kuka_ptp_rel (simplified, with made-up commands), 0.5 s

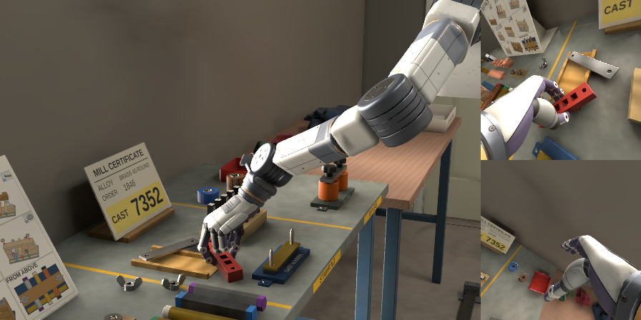R joints 119 11 -89 70 -97 87 -121, 625 8 1421, 0 0 -100, 100 0 0, 96, tips 15 -12 123, 21 106 124, 4 106 125, -13 107 122, -28 104 102. L joints 16 68 -50 98 20 -54 97, 475 470 879, 6 -8 -99, -70 -71 2, 26, tips 15 -27 124, 23 -68 125, 6 -68 125, -10 -40 63, -21 -39 57. Torso joints 858. Camera -110 1696 1460, 39 -88 -27, -91 -40 0

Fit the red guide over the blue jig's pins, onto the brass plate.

L: PTP_REL {A1 -4.19, A2 10.81, A3 -0.43, A4 11.67, A5 -3.02, A6 7.02, A7 -2.54}
L: GRIP(10.9)
L: SET_index({index_x 0.6, index_y 1.4, index_z -1.2})
L: SET_middle({middle_x -0.3, middle_y 1.0, middle_z -1.4})
L: SET_ring({ring_x 0.1, ring_y -0.4, ring_z -3.7})
L: SET_little({little_x 0.0, little_y -1.0, little_z -3.6})
